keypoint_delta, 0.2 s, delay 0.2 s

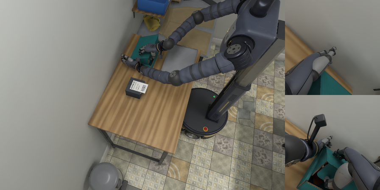R 19 1092 889, -20 98 7, -92 -21 33, 77, tips 18 13 121, 21 105 124, 4 104 125, -12 105 122, -28 103 103. L -113 1127 944, -6 12 99, 95 -28 9, 0, tips 64 -96 80, 23 -81 105, 5 -84 111, -13 -79 106, -32 -68 91. Base. Camera 1217, -1 89 46, 100 1 0

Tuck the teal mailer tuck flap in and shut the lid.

R504509499488501506497496502t500502499i500498501m500498501r500500500l500500500 L500501500500500500500500500t500500501i500500500m500500500r500499501l501501499 B500500500
